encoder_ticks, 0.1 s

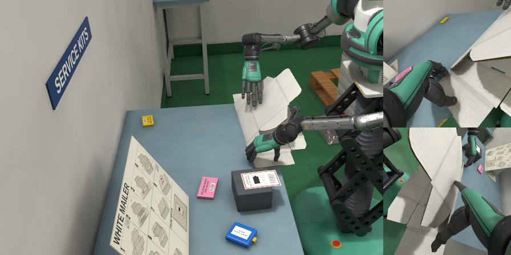R joints 31 33 -34 103 65 -88 -47, 421 -121 936, 0 -16 -99, 7 98 -16, 96, tips 17 -31 114, 30 146 93, 4 153 102, -18 145 97, -39 123 85. L joints 35 71 -65 108 59 -28 26, 432 238 869, -4 -20 -98, -94 33 -3, 67, tips 15 -6 124, 21 -88 125, 4 -87 125, -13 -88 121, -27 -87 110. Torso joints 353. Base. Camera 626 1475 1830, 4 -83 -55, -100 0 -7
2399,2424,1666,3215,2783,1046,1515,96,17,-31,114,30,146,93,4,153,102,-18,145,97,-39,123,85,2450,2860,1313,3279,2720,1727,2345,67,15,-6,124,21,-88,125,4,-87,125,-13,-88,121,-27,-87,110,353,0,0,2048

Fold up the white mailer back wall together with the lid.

2398,2422,1653,3212,2766,1045,1525,96,17,-31,114,28,132,107,4,153,103,-18,144,98,-38,123,85,2445,2842,1303,3252,2725,1732,2334,71,16,-8,125,21,-88,125,2,-100,127,-13,-88,121,-28,-90,108,353,0,0,2048
